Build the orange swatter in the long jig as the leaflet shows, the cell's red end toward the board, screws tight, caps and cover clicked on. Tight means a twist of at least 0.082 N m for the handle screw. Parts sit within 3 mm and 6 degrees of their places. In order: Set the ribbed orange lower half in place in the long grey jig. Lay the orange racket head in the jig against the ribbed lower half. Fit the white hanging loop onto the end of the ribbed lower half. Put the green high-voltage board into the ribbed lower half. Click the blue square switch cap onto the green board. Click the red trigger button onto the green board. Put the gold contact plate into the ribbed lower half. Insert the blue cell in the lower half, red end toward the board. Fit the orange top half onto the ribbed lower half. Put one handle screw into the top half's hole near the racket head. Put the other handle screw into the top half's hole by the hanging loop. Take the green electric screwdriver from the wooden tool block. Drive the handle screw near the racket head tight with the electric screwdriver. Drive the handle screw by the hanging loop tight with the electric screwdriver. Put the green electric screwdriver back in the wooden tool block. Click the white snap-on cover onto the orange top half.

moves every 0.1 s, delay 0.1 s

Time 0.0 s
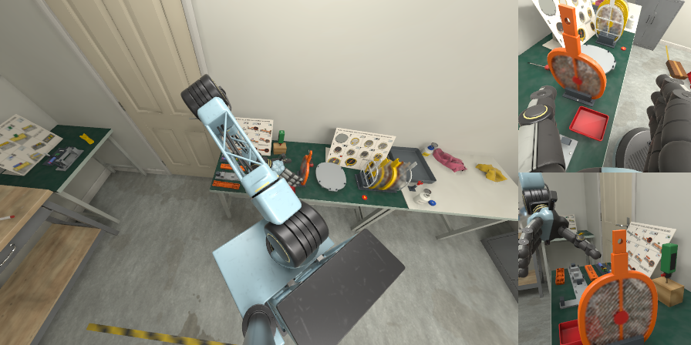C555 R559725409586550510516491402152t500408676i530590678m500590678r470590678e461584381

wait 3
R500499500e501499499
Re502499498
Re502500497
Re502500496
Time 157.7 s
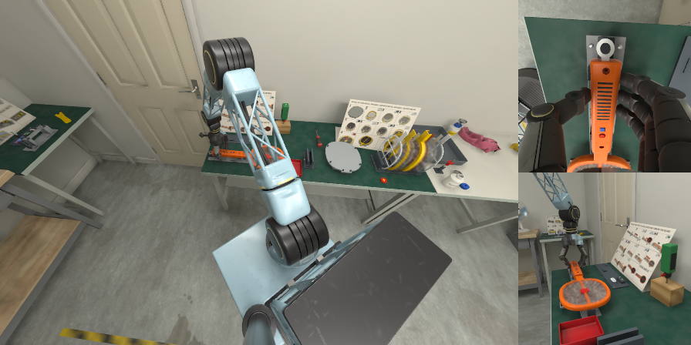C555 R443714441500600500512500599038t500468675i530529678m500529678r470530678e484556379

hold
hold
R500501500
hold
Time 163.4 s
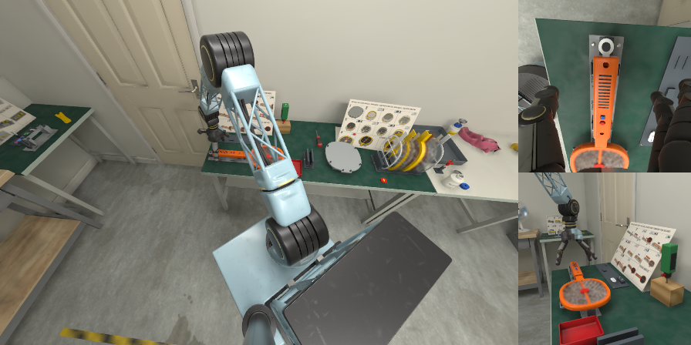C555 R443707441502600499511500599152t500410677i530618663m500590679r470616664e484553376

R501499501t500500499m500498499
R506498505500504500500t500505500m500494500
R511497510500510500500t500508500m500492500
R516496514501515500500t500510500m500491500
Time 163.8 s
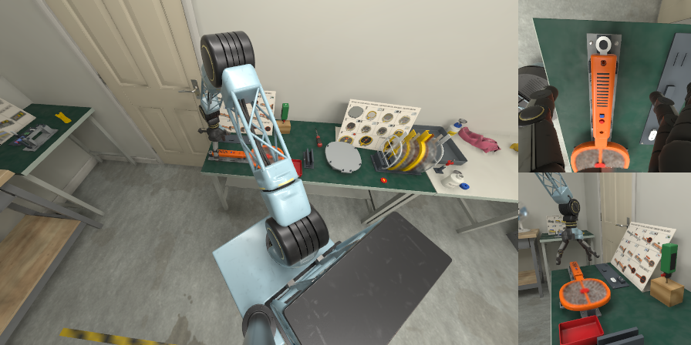C555 R445706442502600499515500599151t500412676i530624657m500586678r470625657e484553376

R519495517501517500500t500510500m500490500
R521495519501518500500t500509500m500490500
R522496520500519500500t500507500m500490500
R522498519500519500500t500506499m500490499
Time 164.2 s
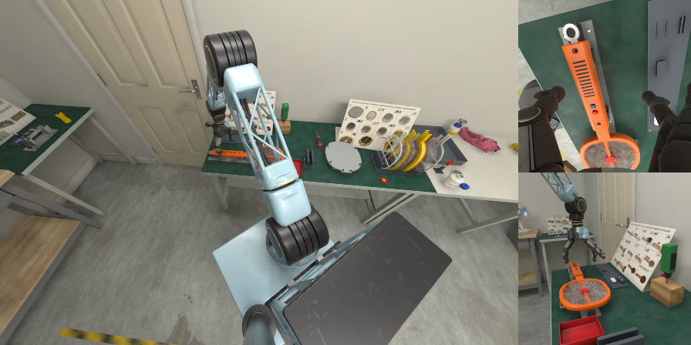C555 R452705449502600500539499592126t500424676i530625657m500573679r470625657e486552376

R521500518500519500500t500506499m500489499
R522502519501519500500t500507500m500489500
R521504519501519500500t500508500m500489500
R522505519501519500500t500508500m500489500
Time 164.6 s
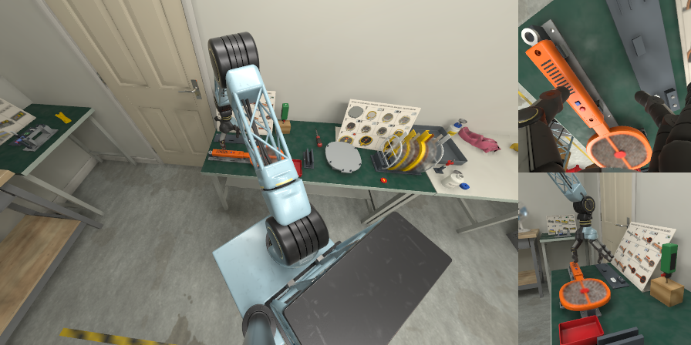C555 R461705457502600500563499578106t500431676i530625657m500560678r470625657e488555379

R521506519501519500500t500509500m500489500e505510510
R522508519501519499500t500509500m500489496e505512510
R521509519501518500500t500509500m500489491e504513510
R521508519501518500500t500509500m500489486e503513510
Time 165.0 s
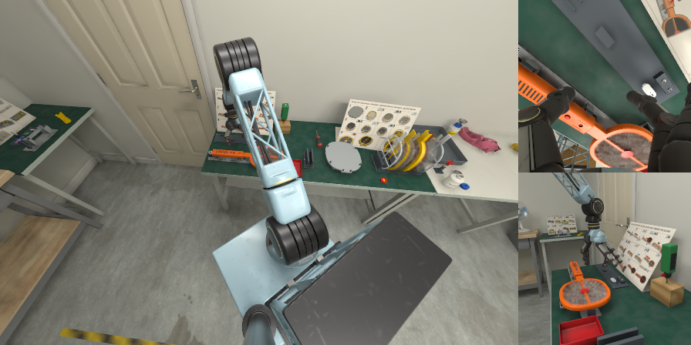C555 R470707465502600500582498558081t500440676i530625657m500545675r470625657e489558383

R521507519501519500500t500509500m500490487
R521507519500519500500t500509497m500491492
R521506519500519500500t500510492m500491496
R522505519501519500500t500511487m500491499
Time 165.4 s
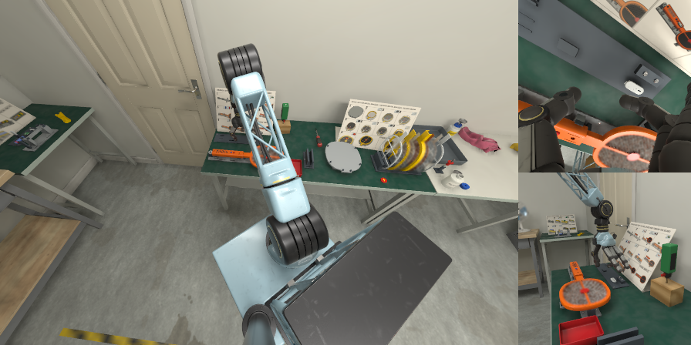C555 R479711473502600499594499534057t500451675i530625657m500532661r470625657e491564387

R522504520501519500500t500511485m500490500
R522504519501519500500t500510489m500489500
R521503519501518500500t500508494m500494499
R519504517501516500500t500507498m500496499
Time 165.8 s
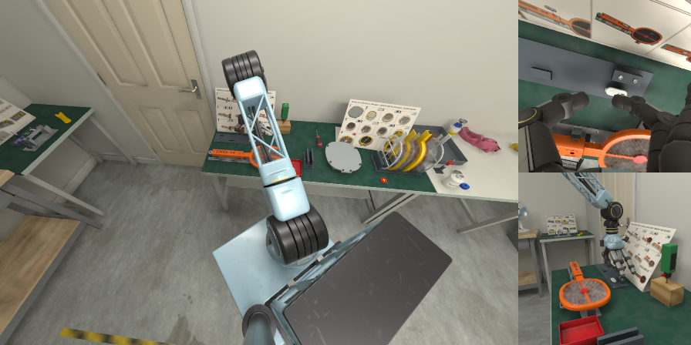C555 R488712481502600500600498506030t500466658i530625657m500519661r470625657e493570391

R516506514501514500500t500506501m500498500
R510510508500509500500t500505501
R504511503t500505500m500505500
R501508500t500503500
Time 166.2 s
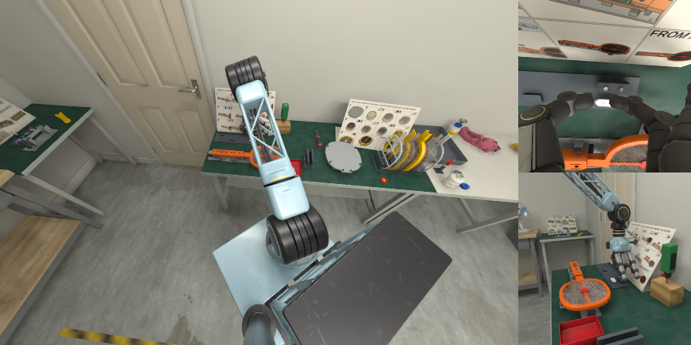C555 R493715485501600499599498490021t500473658i530625657m500517660r470625657e494575394

R500502500501500500500
hold
hold
R500500500
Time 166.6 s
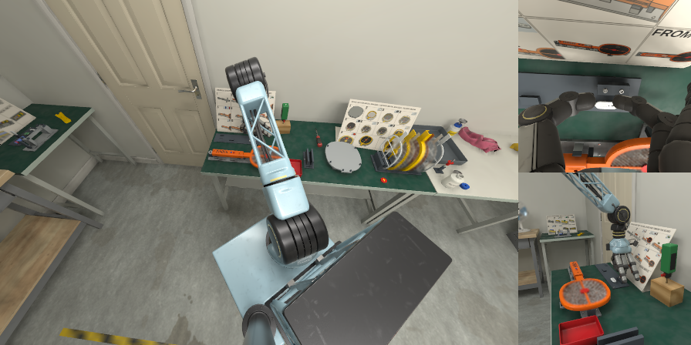C555 R493717485501600500599499489025t500475658i530625657m500522660r470625657e494576394

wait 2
R501507500t500503500m500498500
R502514500500501499500t500506500m500495500
R502517500
R501514500t500504500m500495500
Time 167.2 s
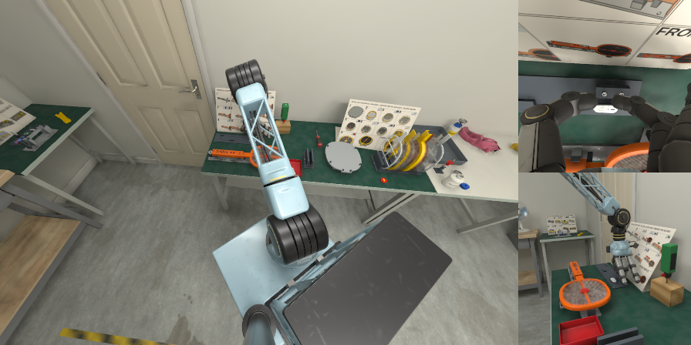C555 R494720485502600500599498489018t500478658i530625657m500519660r470625657e494578395

R500507500t500503500m500495500
R500503500t500503500m500495500
Rt500504500m500496501
Rt500504500m500496501
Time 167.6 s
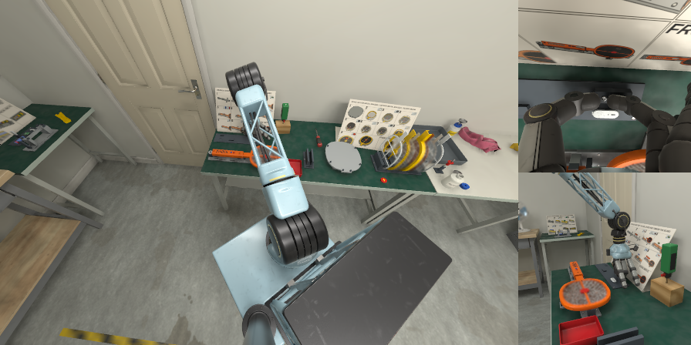C555 R494723486502600500599498489008t500482658i530625657m500513660r470625657e493580396

Rt500504500m500495500
Rt500504500m500495500
Rt500504500m500500499
Rt500500499m500498498
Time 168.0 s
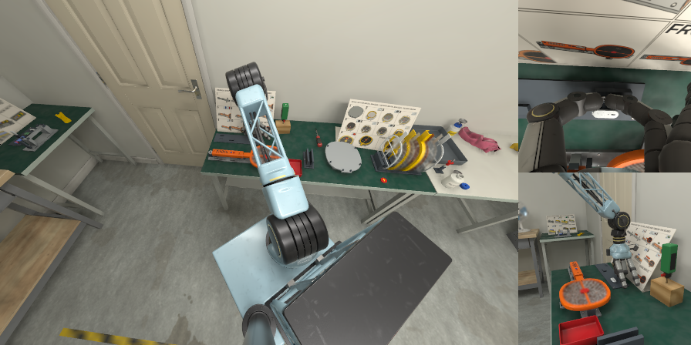C555 R494723486502600500599498489002t500485658i530625657m500510661r470625657e493580396

Rt500502498i500496504m500495497r500497503
Ri500493506m500493497r500493506
Ri500493506r500491508
Ri500492506m500494498r500492506
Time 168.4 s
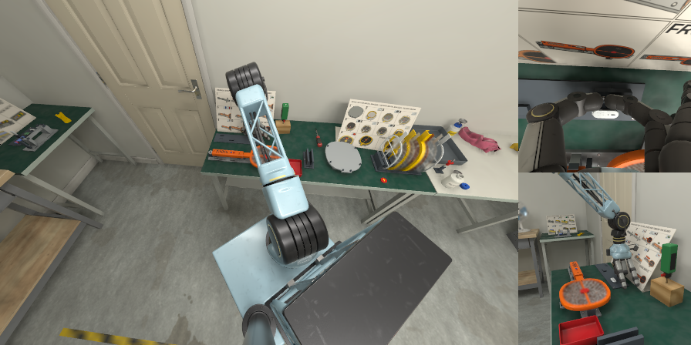C555 R494723486502600500599498489002t500485658i530620661m500510660r470620661e493580396

Ri500492506r500492506
Ri500492506r500493505
Ri500492505r500493505
Ri500493505m500495497
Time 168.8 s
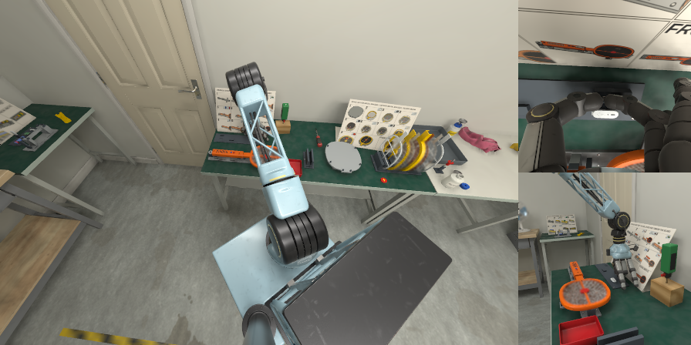C555 R494723486502600500599498489002t500485658i530611668m500510660r470611668e493580396

hold
Ri500496502
Ri500499500
hold
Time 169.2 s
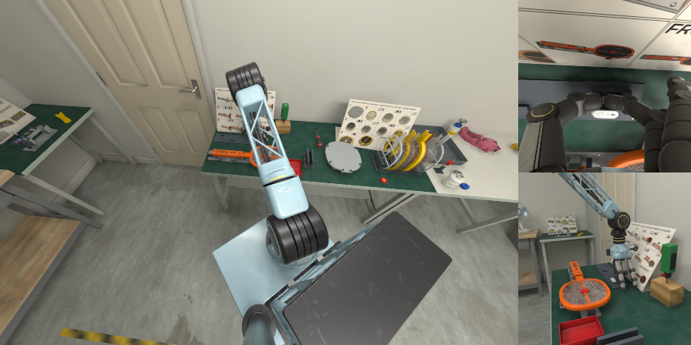C555 R494723486502600500599498489002t500485658i530604672m500510660r470607671e493580396

Ri500497501
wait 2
R500497500
R500493500
R500490500
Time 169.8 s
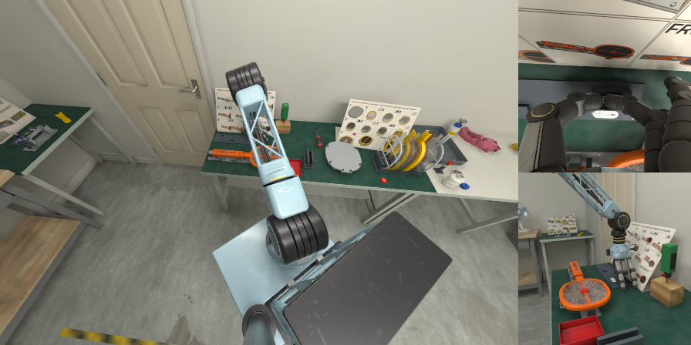C555 R494723485502600500599498489002t500485658i530601673m500510660r470607671e494580396

R499489498500499500500
R496485491503495501500
R493482482506489501500
R489482470510482501500
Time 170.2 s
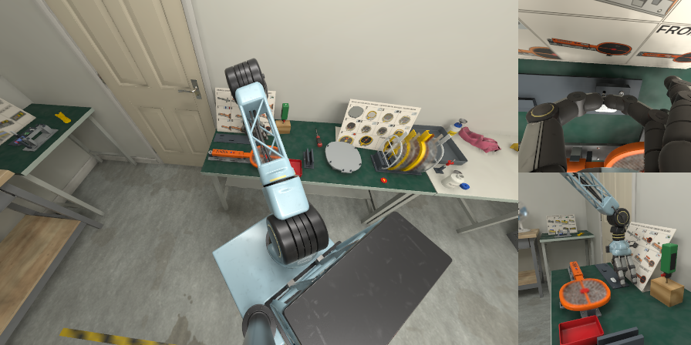C555 R494718484502600502600498491002t500485658i530601673m500510660r470607671e494575393

R485487461512477501500
R481489454511473500500
R480489451508471498500
R479489450503470496500
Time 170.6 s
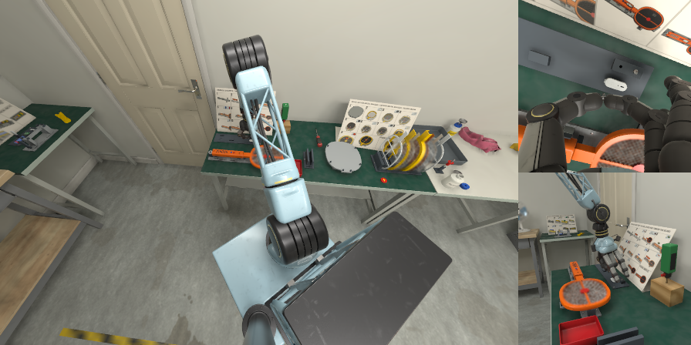C555 R488712470498599517598498522001t500485658i530601673m500509660r470607671e496556383

R479489450499470495500
R479488451493470494500
R480489453488471493500e500486487
R484496462487476494500e499495495
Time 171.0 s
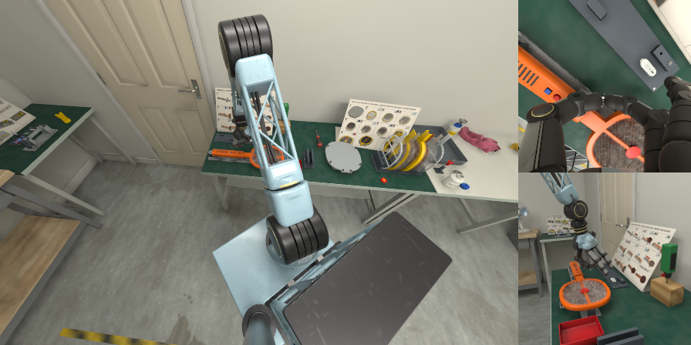C555 R479708450497599516579492561001t500485658i530601673m500509660r470607671e496544374

R489506475490484495500e498504503
R494509487494492497500e498507506
R498506495497497499500e500505505
R500501499e501502502
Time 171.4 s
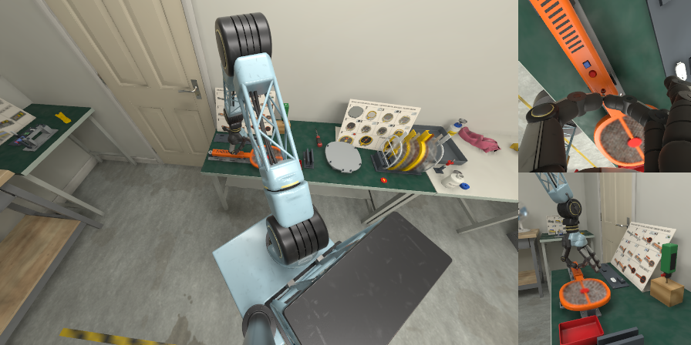C555 R474708437501600503560496580001t500485658i530601673m500509660r470607671e495544373

Re501501501
hold
hold
R501504501t500504498i500499501m500496499
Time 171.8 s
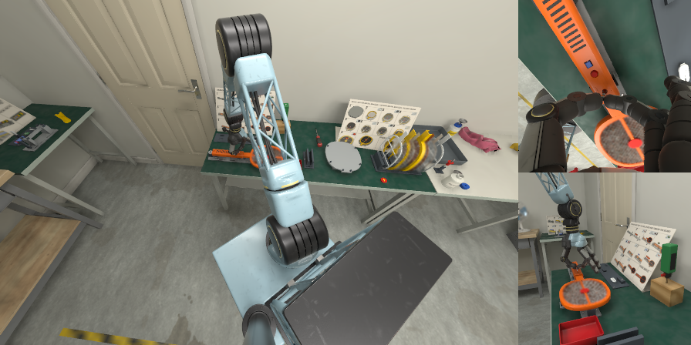C555 R474708437501600502559497580001t500485658i530601673m500509660r470607671e495544373

R502508503
R501507503
hold
R500499500
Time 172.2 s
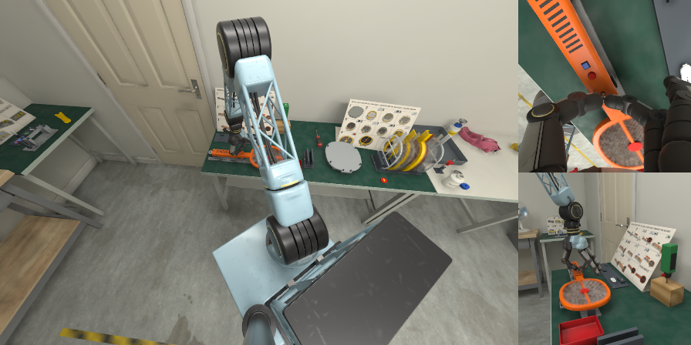C555 R474711438501600502560498580001t500485658i530600674m500510661r470607671e495546375

hold
hold
R500505500
R500509499
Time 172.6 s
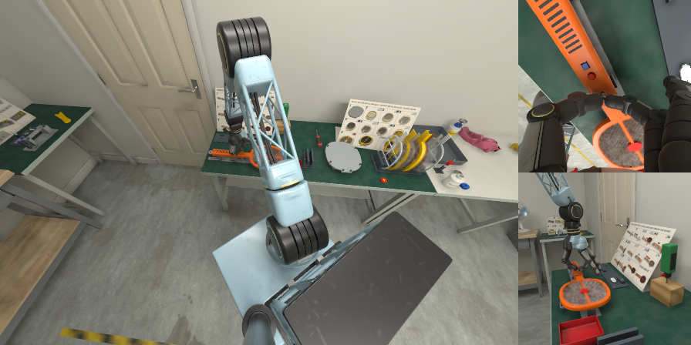C555 R474711438501600502560497580001t500485658i530600674m500510661r470607671e495546375

hold
R500502500
hold
hold
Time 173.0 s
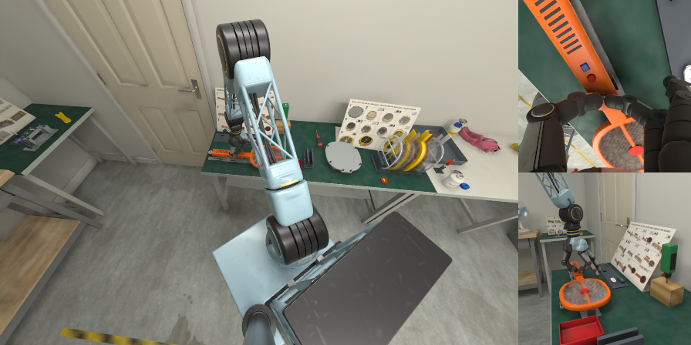C555 R474713438501600502560497580001t500485658i530600674m500509661r470607671e495547376

R500501500499500500500t500502499m500498499
Rt500501500m500499500
Rt500499500m500501500
R500500500
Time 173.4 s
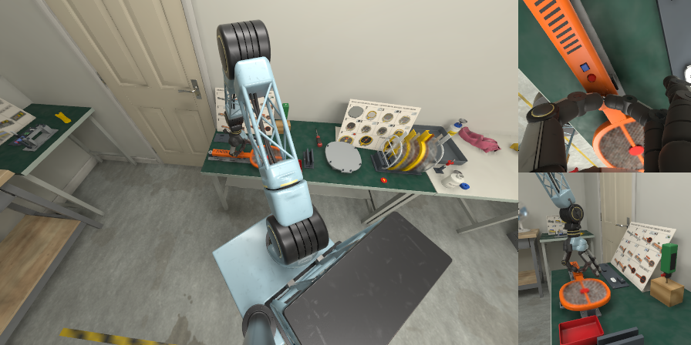C555 R474713438501600501560498580003t500484658i530600674m500510661r470607671e495548376

Rt500498500m500502500
Rt500497500m500502500
Rt500495500i500508495m500507500r500506496
Ri500516490r500511492
Rt500499500i500516490r500510492
Ri500514490r500509492
Ri500510492r500508493
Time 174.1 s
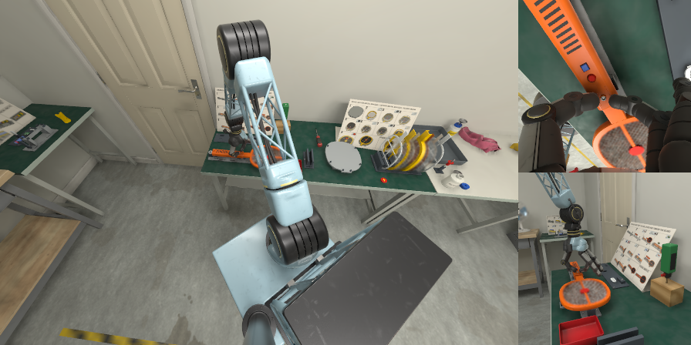C555 R474713438501600501560498580013t500480658i530613666m500517661r470616665e495548376

Ri500507494
Rm500500499r500504497
Ri500502498
R500496500
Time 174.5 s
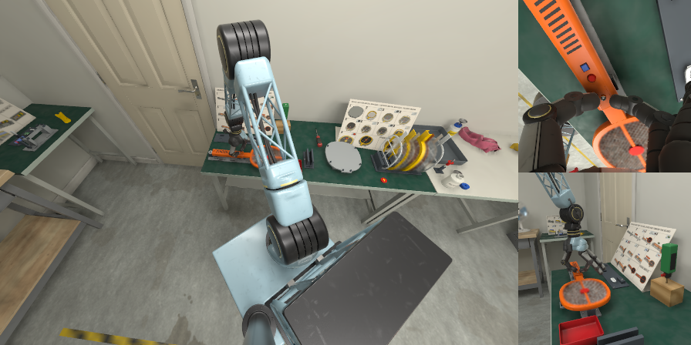C555 R474713438501600501560498580013t500481658i530623658m500517660r470624658e495548376

R500488500i500501499
R500482500
R500482500
R500487500
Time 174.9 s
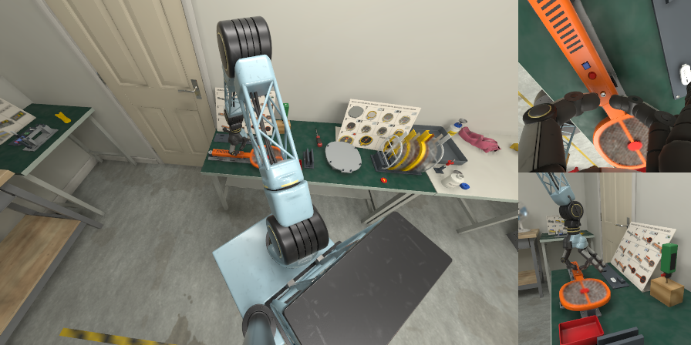C555 R474709438501600502560498580013t500481658i530624657m500517660r470624657e496545374

hold
hold
hold
R508502513505508502500
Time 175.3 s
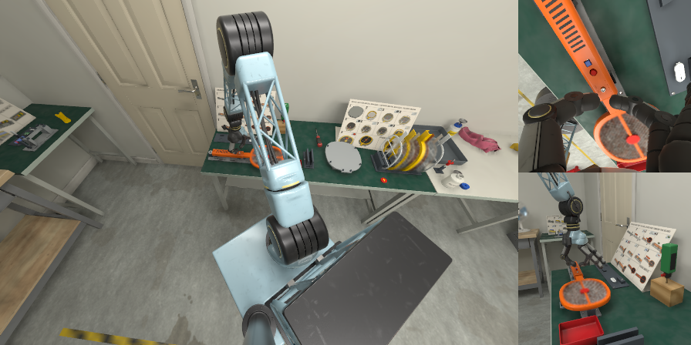C555 R474706438501600502560498580013t500481658i530624657m500517660r470624657e496543373

R517504527510517505500
R524506537512524507500
R526507541511527508500
R526507544508529507500
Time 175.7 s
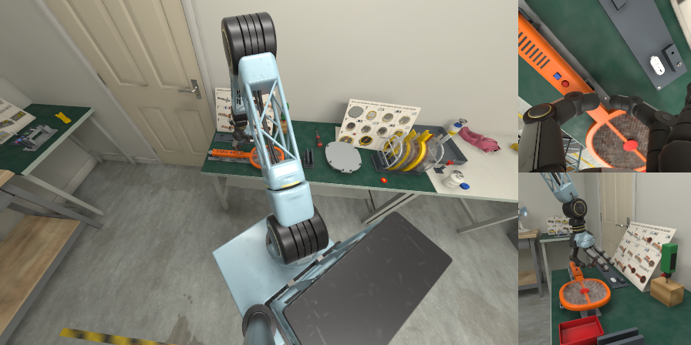C555 R481707449497599514578494563013t500481658i530624657m500517660r470624657e498544374

R527507546504529507500
R527507546499529506500
R527507545494528505500
R524507545490527502500
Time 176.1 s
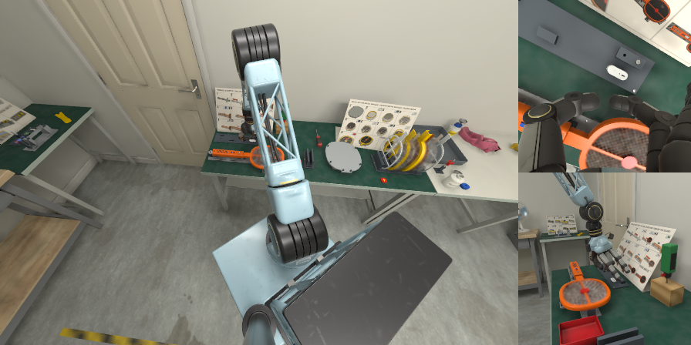C555 R492710468495598518597500525013t500481658i530624657m500517660r470624657e502551382

R522507543487525501500e497543528
R517511533488520500500e499542525
R513515522492513499500e501536520
R506513510496506499500
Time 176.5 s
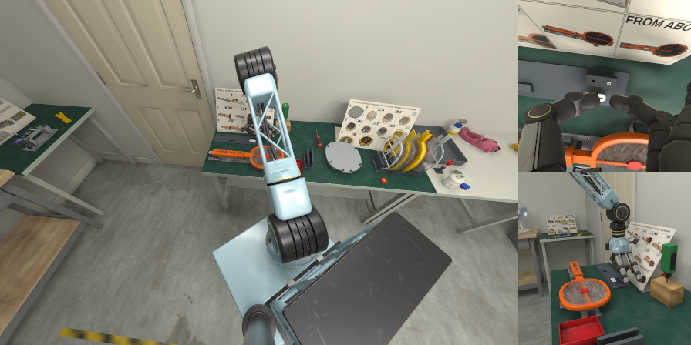C555 R500714483497600502600503492013t500481658i530624657m500517660r470624657e501568392

hold
hold
hold
hold
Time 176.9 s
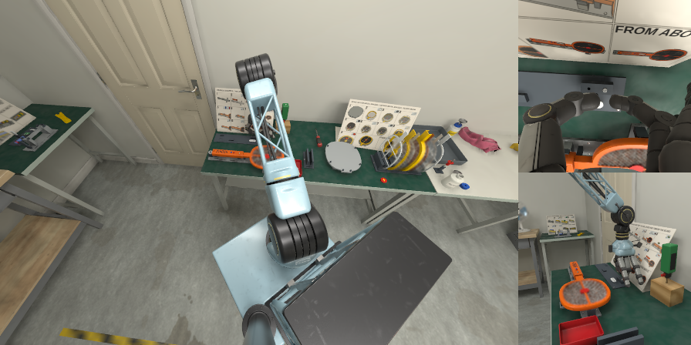C555 R501716485498600500599502489013t500481658i530624657m500517660r470624657e502573396

R500508501
R501515501500501501500
R501518501
R501514500t500502500m500499500
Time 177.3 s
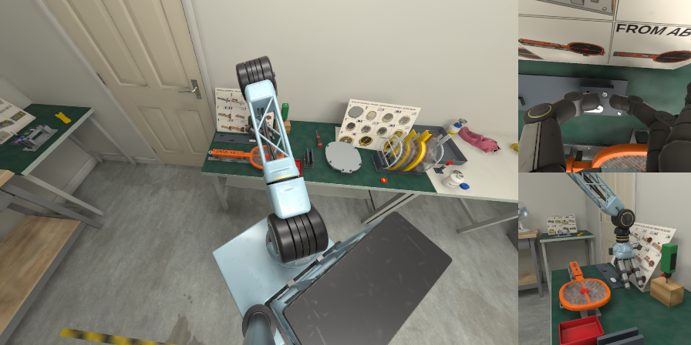C555 R502721485497600500599503489013t500481658i530624657m500517660r470624657e502576396

R499508499t500505500m500495500
hold
Rt500504500
Rt500504500m500496501
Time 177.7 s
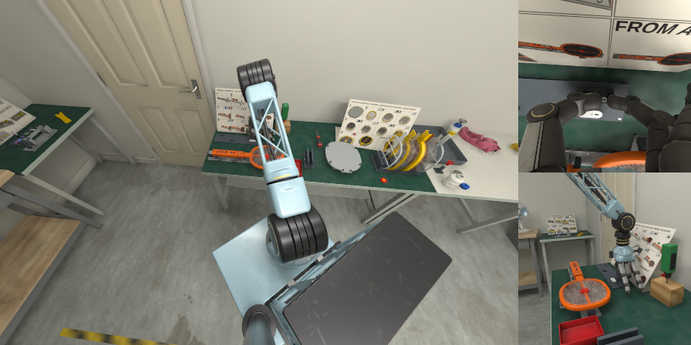C555 R501723485497600500599503489005t500485658i530624657m500513659r470624657e502578398

Rm500496501
Rt500499500m500500501
Rt500501498i500498502m500498498r500498502
Rt500502498i500494505m500496498r500493506
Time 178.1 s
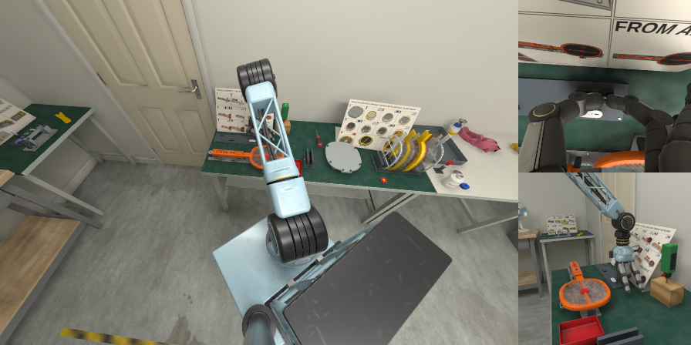C555 R501723485497600500599503489002t500486658i530624657m500512660r470624657e502578398

Ri500493506
Ri500492506r500492506
Ri500492506r500492506
Ri500492506m500496498r500492506
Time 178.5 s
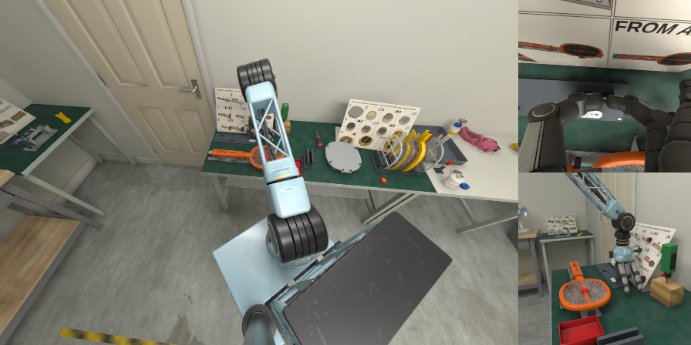C555 R501723485497600500599503489002t500486658i530616664m500512659r470616664e502578398

Ri500492505r500492505
Ri500492505r500494504
Ri500492505r500495503
Ri500493504r500495503
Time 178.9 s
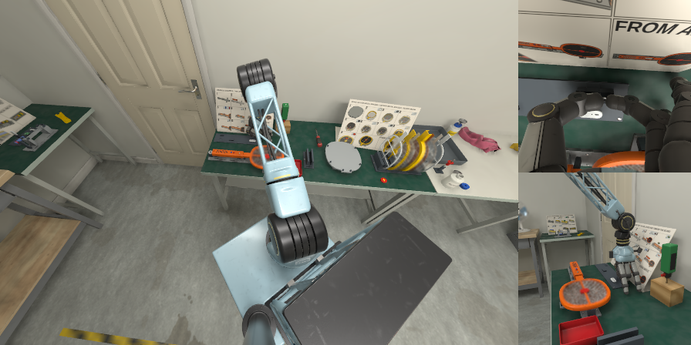C555 R501723485497600500599503489002t500486658i530606670m500512659r470607670e502578398

hold
hold
hold
R499497500
R499493500
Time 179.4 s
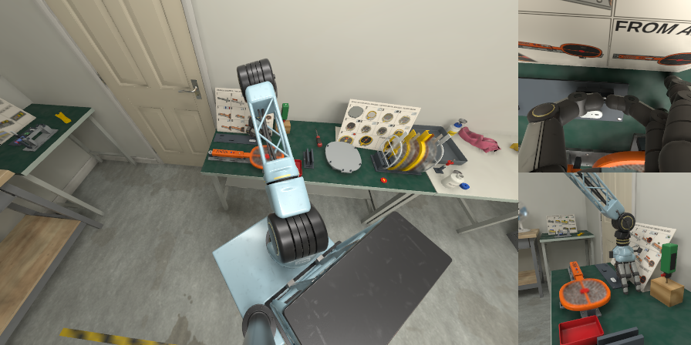C555 R501723485497600500599503489002t500486658i530601673m500512659r470603673e502578398

R500489500
R499488498501499500500
R489485492505495501500
R477483485509490501500
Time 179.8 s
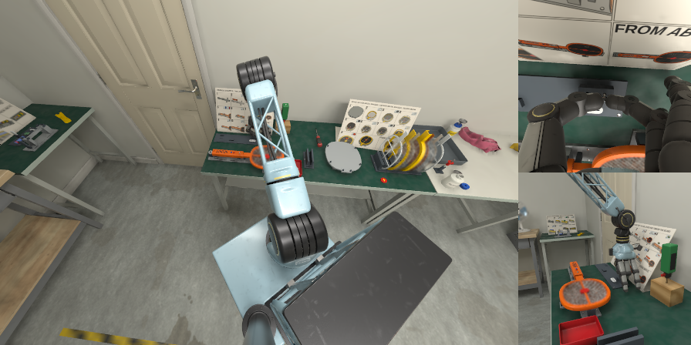C555 R501720485497600501599503489002t500486658i530601673m500511659r470603673e502575396

R465484476513485502500
R457489471516482502500
R453492468515480501500
R451492467512480499500
